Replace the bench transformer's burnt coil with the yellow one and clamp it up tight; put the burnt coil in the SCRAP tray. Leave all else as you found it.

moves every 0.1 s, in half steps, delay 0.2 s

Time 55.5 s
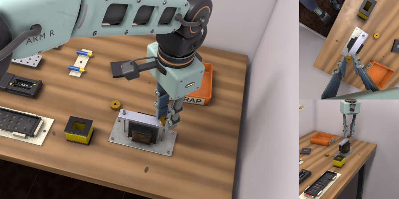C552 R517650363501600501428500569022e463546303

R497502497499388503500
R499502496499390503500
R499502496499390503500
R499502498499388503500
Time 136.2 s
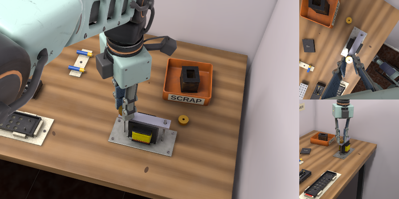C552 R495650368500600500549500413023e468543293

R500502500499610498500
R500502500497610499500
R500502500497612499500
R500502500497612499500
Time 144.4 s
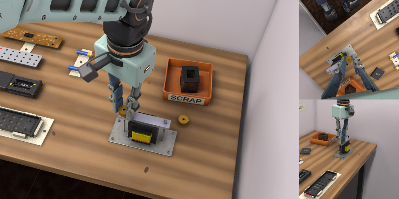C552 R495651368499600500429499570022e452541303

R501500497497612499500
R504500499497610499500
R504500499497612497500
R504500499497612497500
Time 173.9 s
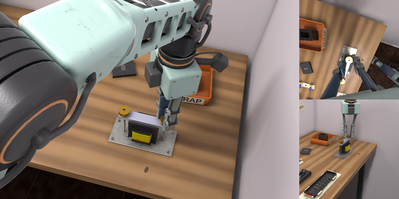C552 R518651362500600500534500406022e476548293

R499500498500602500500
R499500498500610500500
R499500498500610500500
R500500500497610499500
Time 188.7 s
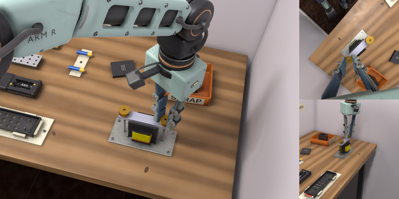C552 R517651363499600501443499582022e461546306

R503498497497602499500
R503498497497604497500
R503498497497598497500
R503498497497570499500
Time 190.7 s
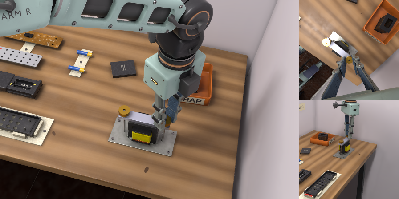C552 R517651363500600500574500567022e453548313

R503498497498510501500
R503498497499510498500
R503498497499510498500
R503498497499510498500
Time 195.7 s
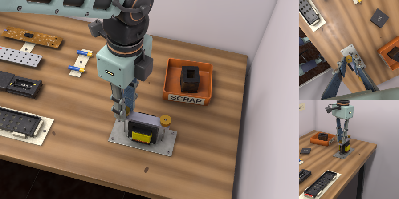C552 R495651368500600500550500586022e443542309

R502500499500510500500
R502500499500510500500
R502500499500510500500
R502500499500510500500
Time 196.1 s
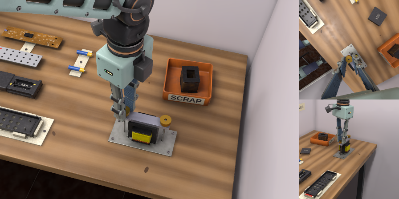C552 R495651368500600500555500583022e443542309

R502500499499512498500
R502500499499512498500
R502500499500510500500
R502500499500510500500
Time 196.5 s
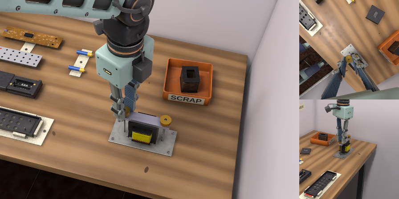C552 R495651368500600500561500579022e443542309

R502498499500512500500
R502498499500512500500
R502498499500510500500
R502498499499510498500
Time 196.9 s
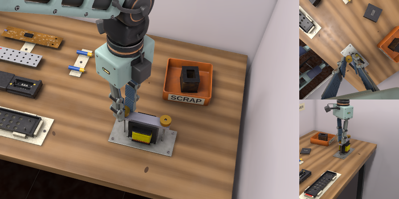C552 R495651368500600500566500575022e442542310

R502498499499512498500
R502498499500512500500
R502498499500512500500
R500500500500500500500
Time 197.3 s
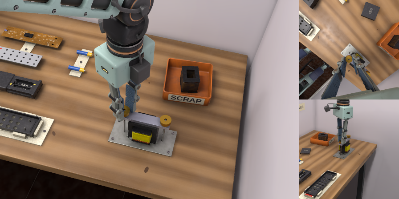C552 R495651368500600500571500571022e442542310

hold
hold
R500500500500498500500
hold
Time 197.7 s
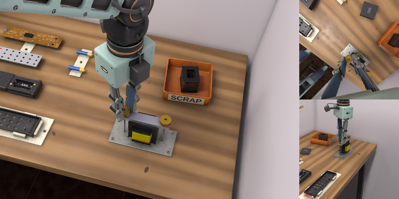C552 R495651368500600500571500570022e442542310

R500500500500498500518
hold
hold
hold
R500498500
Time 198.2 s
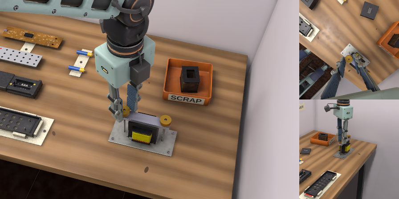C552 R495651368500600500571500571035e442542310

R500478500
R500456500502500499500
R492438490514500491500
R487430479527500480540
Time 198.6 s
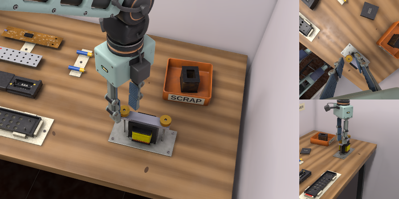C552 R495649368500600500570500571040e442542309

R479432469534500476500
R478440467538500475500
R479444469540500474500
R479442469540500474500
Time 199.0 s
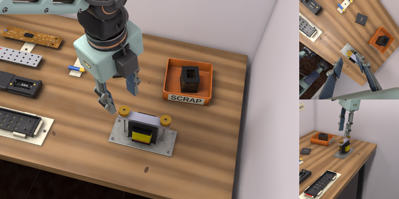C552 R492633362514597522569475568060e432528280

R477442470540500476500
R478446472539500477500
R484456476530500482500
R489472485519498487500
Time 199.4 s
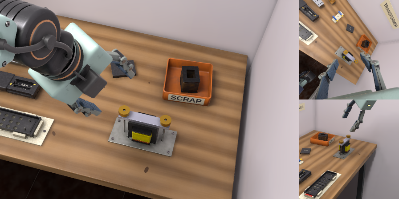C552 R487620355532581550561442554080e428527247

R496488495
R497496499502500499500
hold
hold
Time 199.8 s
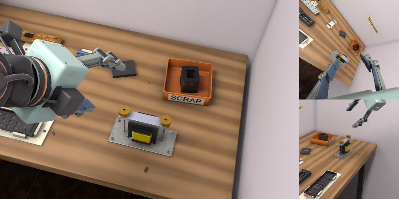C552 R485615352538571560555431547080e424529239

hold
hold
hold
hold
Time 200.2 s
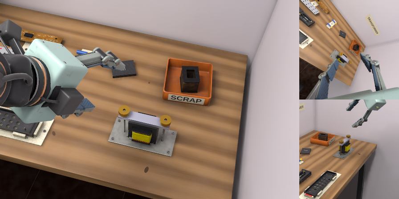C552 R485615352538571560555431547080e424529239

hold
hold
hold
hold
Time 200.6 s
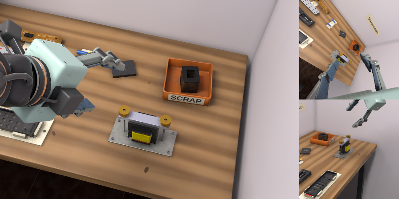C552 R485615352538571560555431547080e424529239

done
